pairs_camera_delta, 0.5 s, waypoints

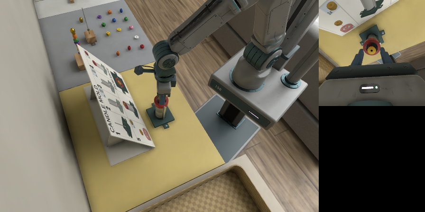R 10 -40 864, -4 53 85, -4 -85 53, 50. Camera 873, 4 -52 -85

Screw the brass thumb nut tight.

position x=-2 y=+5 z=+8 rotation rx=+0.5 ry=+0.0 rz=+0.0
